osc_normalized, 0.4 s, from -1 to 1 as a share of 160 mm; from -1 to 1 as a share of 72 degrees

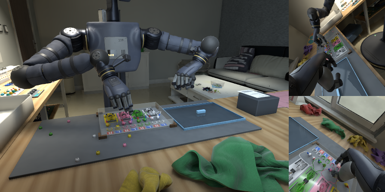R 502 -29 72, -5 23 -97, 98 21 0, 11, tips 15 29 125, 15 65 126, 7 43 74, -10 40 66, -21 39 59. L 441 239 105, 0 0 -100, -2 100 0, 11, tips 17 -28 107, 17 -65 108, 7 -44 74, -10 -40 66, -21 -39 59. Base. Camera 1110 -147 324, -91 28 -30, 29 96 -2

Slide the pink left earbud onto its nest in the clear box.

[-0.007, 0.018, -0.045, 0.000, 0.000, 0.000, 0.78, 0.000, 0.000, 0.000, 0.000, 0.000, 0.000, 0.000, 0.000, 0.000, 0.000, 0.000, 0.000, 0.000, 0.000, 0.000, 0.000, 0.000, 0.000, 0.000, 0.000, 0.000, 0.78, 0.000, 0.000, 0.000, 0.000, 0.000, 0.000, 0.000, 0.000, 0.000, 0.000, 0.000, 0.000, 0.000, 0.000, 0.000, 0.000, 0.000, 0.000]
